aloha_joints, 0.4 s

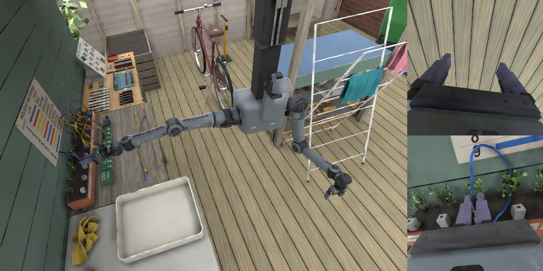R joints -19 104 -60 23 -2 -4 -10, 144 -1145 941, 11 -99 -10, -99 -11 0, 12. L joints 14 4 20 84 -8 -99 -12, 495 392 442, 0 0 -100, 0 100 0, 94. Torso joints 103. Base. Camera 1092 -520 1976, -67 7 -74, 20 98 -9
[0.248, 0.066, 0.341, 1.469, -0.141, -1.726, -0.207, 1.00, -0.336, 1.816, -1.045, 0.406, -0.032, -0.070, -0.172, 0.12, 0.103, 0.000, 0.000, 0.000]

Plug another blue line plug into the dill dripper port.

[0.250, 0.069, 0.346, 1.467, -0.143, -1.727, -0.211, 1.00, -0.275, 1.844, -1.126, 0.522, -0.024, -0.150, -0.151, 0.00, 0.103, 0.000, 0.000, 0.000]
